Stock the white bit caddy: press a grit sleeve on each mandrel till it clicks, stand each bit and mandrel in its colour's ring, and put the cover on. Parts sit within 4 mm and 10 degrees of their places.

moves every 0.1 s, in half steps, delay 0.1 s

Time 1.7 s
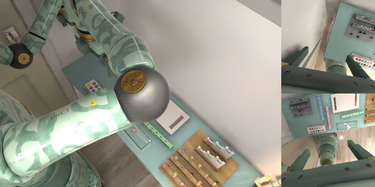C560 R469645362500600501572500430110e502582298 L424691442499600500572501431110e393662382

hold
L501496501
hold
hold
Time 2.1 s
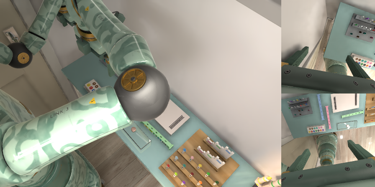C560 R469646362499600500572501430110e502582299 L424692442499600500572501431110e392662382

B501496497
B503486492
B505475485
B507464478
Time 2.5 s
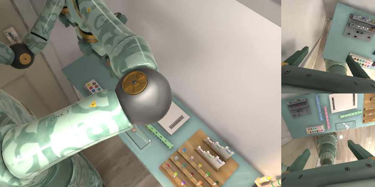C560 R472645359500600500571500429110e504582296 L429692440500600500571500429110e395662381

B509455472
B510447468
B511442465
B511440464
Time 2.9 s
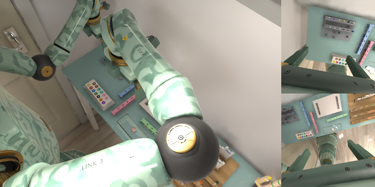C560 R494646339499600500564500423110e518582276 L458692423499600500564501423110e416662369

B511439463
B511441464
B510445466
B509451470
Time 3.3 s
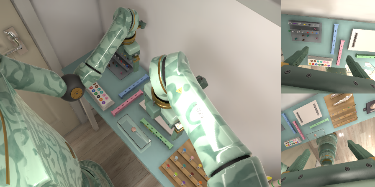C560 R519646310499600500555501417110e535582245 L492691399499600501556501417110e444662350

B508459475
B506469481
B504480488
B502491495
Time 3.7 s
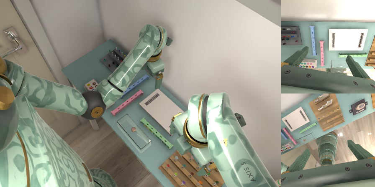C560 R533646291499600501549501413110e545582223 L512691381499600501550501413110e463662334

hold
hold
hold
hold
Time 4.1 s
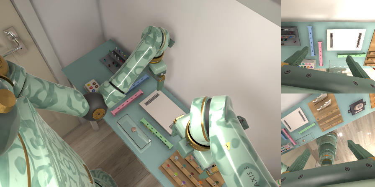C560 R533646291499600500549500413110e546582221 L512692381499600500549501413110e465662332

L493498504510506501460
L486498514523512503460
L480498520533520498460
L477498520538532493460
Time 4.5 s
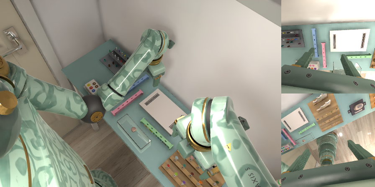C560 R533646290499600500549501413110e546582221 L511691383499599512544511411070e463663331

L476500524542542489460e425552485
L476500527547548484473e400558502
L477496526551552483500e387556500
L479492524557550483500e385546488
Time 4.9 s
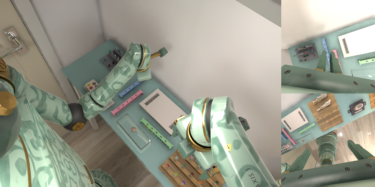C560 R533646290499600500549501413110e546582221 L506691388516590541516539409011e447674329

L482488524559544483500e384534481
L483486523562538483500e380524485
L480482526568534483500
L479480524572534481500
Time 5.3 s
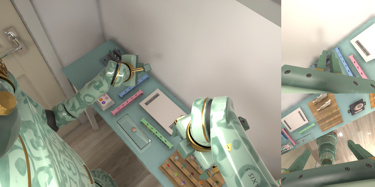C560 R533646290499600500549501413110e546582221 L502689393543561566497574433011e422682326

L482480518571536483500
L484478513568536488500
L489478509566540496500
L492480503565542500500
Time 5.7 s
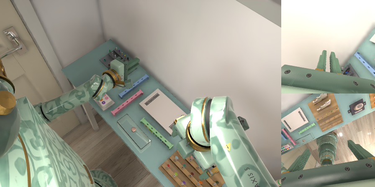C560 R533646290499600500549501413110e546582221 L499685396564524573494596473011e398682327

L493482499562544505500
L494484497562544511500
L494486497564544513500
L493490496564544513500e500498517
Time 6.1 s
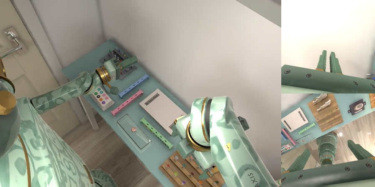C560 R533646290499600500549501413110e546582220 L497680395587495549490595528011e388679330

L493490496567542512500e507498527
L490488496569540510500e511498537
L490492493569538507500e513496544
L490494493569538504500e514494554
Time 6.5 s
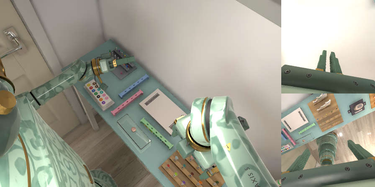C560 R533646290499600500549501413110e546582221 L496679395597488519496574567011e389679335

L490496493568538500500
L490500490569536496500
L489502492568536494500
L489506492568536494500
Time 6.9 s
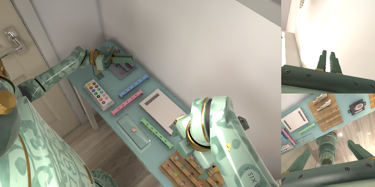C560 R533646290499600500549501413110e546582221 L493678394598486485518531593011e393677346

L487510493569536496500
L486514494569538496500
L483518497568540497500
L482520501568538500500
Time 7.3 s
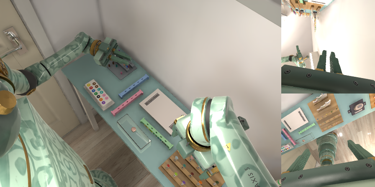C560 R533646290499600500549501413110e546582221 L490681392588500452547475585011e398672360

L480522506566536501500
L479524507566538504500e517470542
L479524513566538507500e516472538
L479526518568536508500e510476532
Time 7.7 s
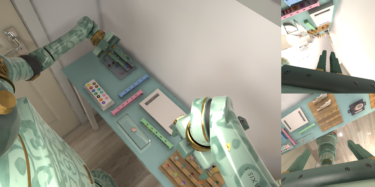C560 R533646290499600500549500413110e546582221 L486686394571530436567442547011e401665371

L480528523569534510500e503476528
L482528527569534510500
L485528530569532510500
L487528533567530510500
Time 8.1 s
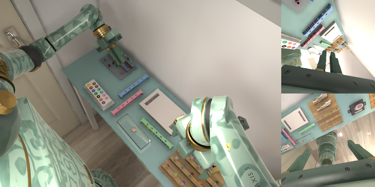C560 R533646290499600500549500413110e546582221 L482691399554562443576435501011e403660377

L490530538568530511500
L489534545571530514500e508510491
L487538547569528518500e510514487
L487538547564526521500e507514487
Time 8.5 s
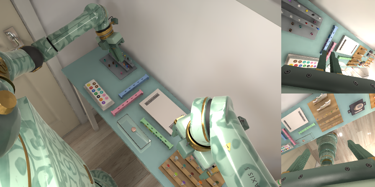C560 R533646290499600500549500413110e546582221 L480698407537588472575453453011e404660377

L489532540552520521500e507510490
L492526531540514520500
L494520525530508515500
L496514521523506511500
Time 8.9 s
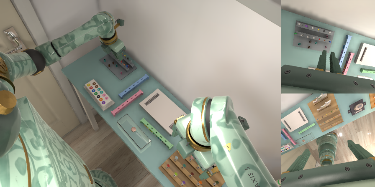C560 R533646290499600500549501413110e546582221 L477705416521598504570488429011e405662375

L499506513513504507500
hold
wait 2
L499500499
hold
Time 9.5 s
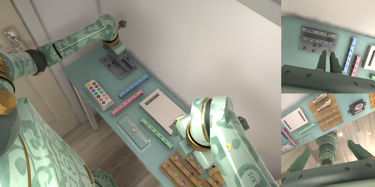C560 R533646290499600500549501413110e546582221 L477707419515598514568500427011e406662375

L497500497
hold
hold
hold
L501510496
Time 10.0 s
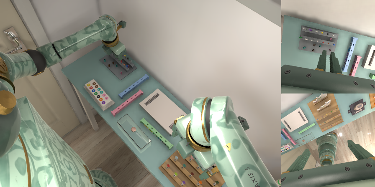C560 R533646290499600500549501413110e546582221 L477707419515598514568500427011e406663375

L503524492
L504538484
L503546480
L503540483501498501500
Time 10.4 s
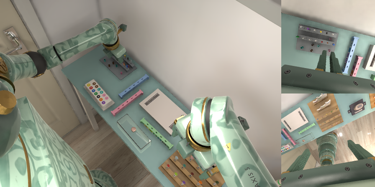C560 R533646290499600500549501413110e546582221 L477712417515598514568500427011e406664374

L503528489
L501514493
hold
hold
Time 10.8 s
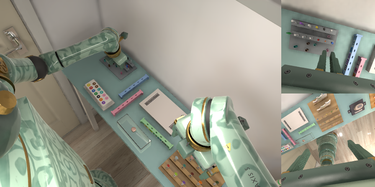C560 R533646290499600500549501413110e546582221 L478719415515598515569501427011e407666371

hold
L500498500
hold
L501496501
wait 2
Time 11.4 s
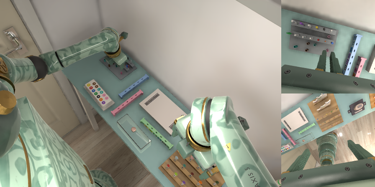C560 R533646290499600500549501413110e546582221 L478719415515598515569501427011e407666371

hold
L499516499
L499532499
L499544499499500499500
L500546500
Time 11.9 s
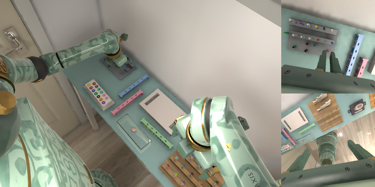C560 R533646290499600500549501413110e546582221 L478721415514598515569501427011e407667370

L500542497
L500532497
L500518500
L500506500
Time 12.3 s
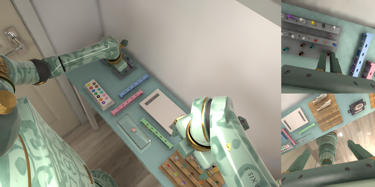C560 R533646290499600500549501413110e546582221 L478731415515598514568500427011e409668369

hold
hold
L500498500500500500497
hold
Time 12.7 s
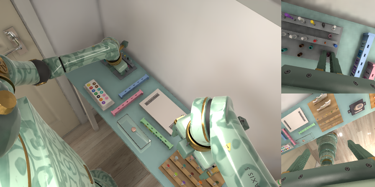C560 R533646290499600500549501413110e546582221 L478732415515598514568500427011e409668369

L500498500500500500497
hold
L499496499
L499484499
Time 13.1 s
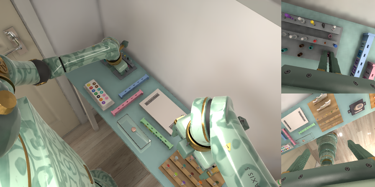C560 R533646290499600500549501413110e546582221 L478732415515598514568500427007e409668369

L499468499
L499450501
L499442504
L496452516
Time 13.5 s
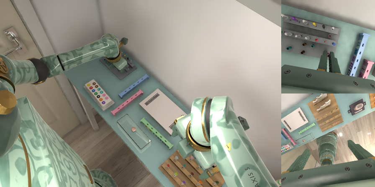C560 R533646290499600500549501413110e546582221 L478725415515598514568500427007e407667370

L492468531
L486484554500500500500
L483496568
L485498561
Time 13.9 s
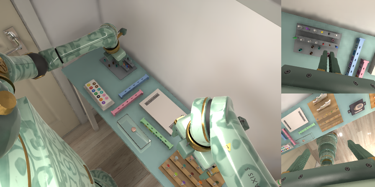C560 R533646290499600500549501413110e546582221 L476718421515598514568500427007e407664374

L487496541
L493496521
hold
hold
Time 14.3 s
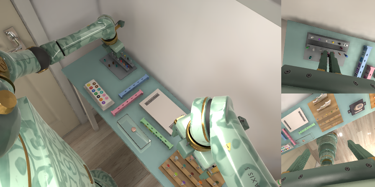C560 R533646290499600500549501413110e546582221 L474718431515598514569500427007e410661377

hold
hold
hold
L499500499
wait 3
L499506499
L499514499
